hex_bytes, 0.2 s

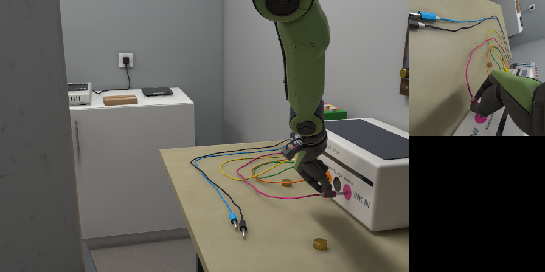R 274 400 921, 59 81 -9, -29 31 90, 2, tips 17 36 125, 15 62 125, 7 45 63, -10 43 56. Base. Camera 461, 0 28 96, 100 1 0

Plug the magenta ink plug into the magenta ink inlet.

8398037E181B8137E6FFF800800800800800800800800800800800800800800800
